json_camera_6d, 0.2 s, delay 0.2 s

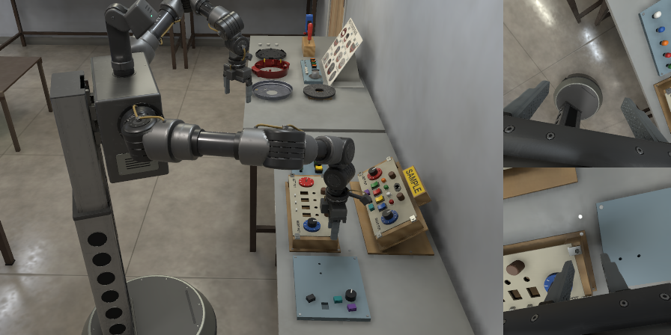R 251 194 1496, 0 84 55, 2 55 -84, 41. L -55 -287 1915, 0 84 54, 71 38 -59, 110. Camera 1069, 0 -84 -54
{"right": {"position": [0.251, 0.194, 1.496], "rotation": [1.000, -0.009, 0.012, 0.015, 0.548, -0.836], "gripper": 0.041}, "left": {"position": [-0.055, -0.287, 1.915], "rotation": [0.700, -0.387, 0.599, 0.714, 0.383, -0.586], "gripper": 0.110}}

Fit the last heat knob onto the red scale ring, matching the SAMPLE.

{"right": {"position": [0.271, 0.263, 1.390], "rotation": [0.883, -0.260, 0.390, 0.469, 0.481, -0.741], "gripper": 0.041}, "left": {"position": [-0.055, -0.287, 1.916], "rotation": [0.700, -0.387, 0.600, 0.714, 0.384, -0.586], "gripper": 0.110}}
